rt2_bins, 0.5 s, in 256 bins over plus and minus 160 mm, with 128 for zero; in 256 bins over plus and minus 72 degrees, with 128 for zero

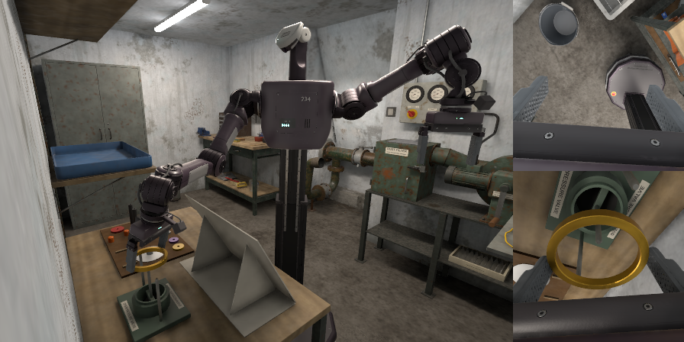R 608 -409 995, -7 -28 -96, 97 -26 0, 105. L 500 376 1266, 0 0 -100, 0 -100 0, 110. Base. Camera 1223 -33 1410, -96 -11 -25, -12 99 0

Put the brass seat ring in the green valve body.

0 128 125 87 128 128 128 35 128 128 128 128 128 128 0 128 128 128
